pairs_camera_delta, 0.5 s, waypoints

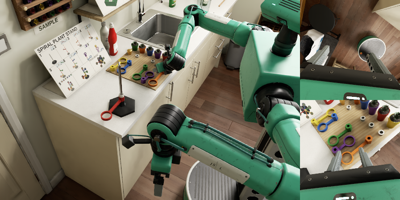R 50 -175 1439, -37 6 93, 88 -31 37, 48. L 32 205 722, -2 72 69, 18 -68 72, 110. Base. Camera 979, 3 -73 -69

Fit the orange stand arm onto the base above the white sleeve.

R: position x=+30 y=-38 z=+111 rotation rx=-1.7 ry=+21.1 rz=+19.0 | L: position x=+0 y=-1 z=+1 rotation rx=-0.1 ry=-0.1 rz=+0.1 | base forward=+0 left=+0 turn_left=+0.0
